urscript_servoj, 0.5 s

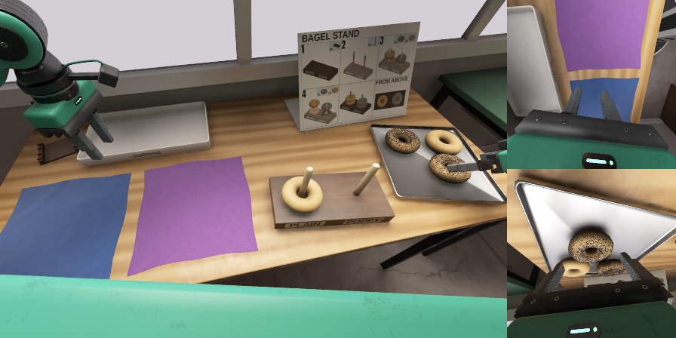R joints 81 95 -91 103 -82 48 -17, 528 -575 74, 51 20 -84, -37 93 0, 110. L joints 77 69 -55 128 101 -110 -31, 421 328 214, -1 -1 -100, -100 1 1, 38. Torso joints 556. Base. Camera 128 3 539, 60 3 -80, 4 -100 0
servoj([1.4114, 1.6530, -1.5945, 1.8009, -1.4396, 0.8311, -0.3001]) # right
rq_move(0) # right
servoj([1.3427, 1.2032, -0.9663, 2.2325, 1.7644, -1.9235, -0.5361]) # left
rq_move(168) # left
set_torso([0.556])
set_base([0.000, 0.000, 0.0000])

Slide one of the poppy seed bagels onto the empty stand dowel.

servoj([1.3878, 1.6340, -1.6102, 1.7878, -1.4474, 0.7908, -0.2982]) # right
set_base([0.000, 0.000, -0.0001])
